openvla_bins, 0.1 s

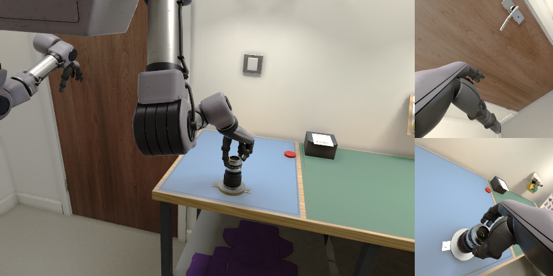R 88 69 930, -4 92 39, 75 -23 62, 55, tips 14 11 125, 24 82 126, 5 82 125, -11 40 64, -27 38 58. L -564 -225 1175, -29 76 59, -23 54 -81, 96, tips 15 12 123, 26 -105 124, 5 -106 125, -16 -106 122, -40 -102 103. Base. Camera 544, 5 -91 -40

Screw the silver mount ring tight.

128 128 128 131 89 111 146 128 128 128 128 128 128 128 128 128 128 128 128 128 128 128 128 128 128 128 128 128 255 128 128 128 128 128 128 128 128 128 128 128 128 128 128 128 128 128 128
